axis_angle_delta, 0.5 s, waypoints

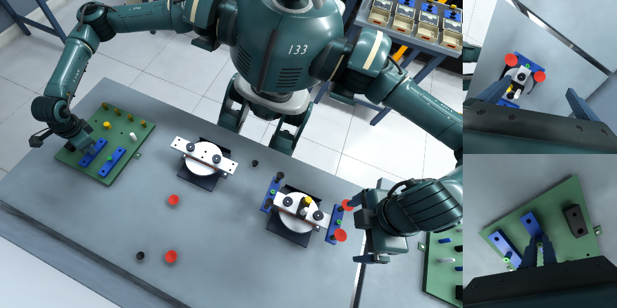R 474 -427 45, -1 -1 -100, -26 -97 1, 12. L 407 346 216, -1 1 -100, 94 33 -1, 110. Base. Camera 629 108 757, -44 -15 -89, -43 90 6

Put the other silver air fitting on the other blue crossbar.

right position: 0.0 0.0 -1.3; gripper: 0.0
